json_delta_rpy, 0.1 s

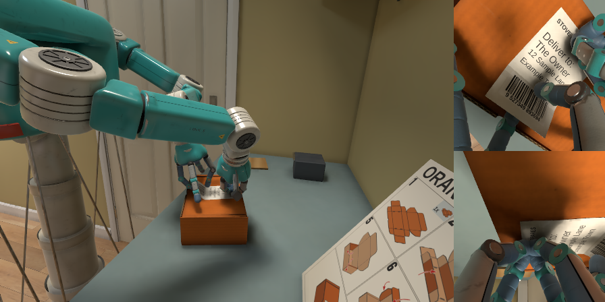R 523 28 89, -13 49 -86, -82 43 37, 0, tips 0 -6 122, 5 0 123, 0 6 123, -5 0 123. L 443 14 95, 29 6 -96, 93 22 29, 20, tips 0 16 123, 89 0 115, 0 -18 122, -91 0 113. Base. Camera 605 -529 373, -16 94 -30, 98 18 2

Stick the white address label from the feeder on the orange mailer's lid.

{"left": {"position": {"x": -4.2, "y": -0.9, "z": 0.0}, "rotation": {"roll": 0.1, "pitch": 1.4, "yaw": 0.0}, "grip": 0.20, "ring": {"ring_x": 1.0, "ring_y": 0.0, "ring_z": 0.5}}}
